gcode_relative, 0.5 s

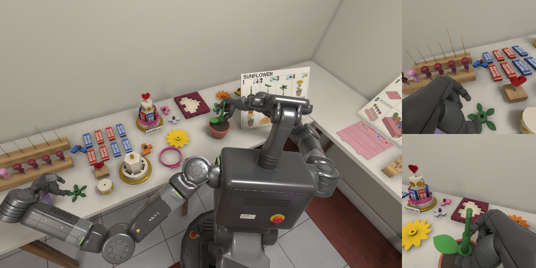R 471 113 127, -19 50 -84, 88 47 9, 25, tips 18 15 125, 16 66 125, 7 44 68, -10 41 61, -22 40 55. L 60 717 86, 27 -31 -91, -75 -66 0, 24, tips 15 -20 124, 15 -74 125, 6 -44 75, -10 -40 67, -21 -39 60. Base. Camera -300 252 886, 64 -5 -76, 3 -100 8

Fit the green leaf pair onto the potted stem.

T1 G91 G1 X-0.1 Y-24.2 Z27.9 A0.0 B0.0 C0.0 S22.8
T1 M100 (thumb) -2.9 1.3 -0.9
T1 M100 (index) -0.9 7.3 1.0
T1 M100 (middle) 0.0 0.0 5.4
T1 M100 (ring) 0.1 -1.4 4.6
T1 M100 (little) -0.4 -0.1 3.6
T2 G91 G1 X4.9 Y-3.6 Z-20.1 A-0.4 B-0.3 C0.0 S23.7
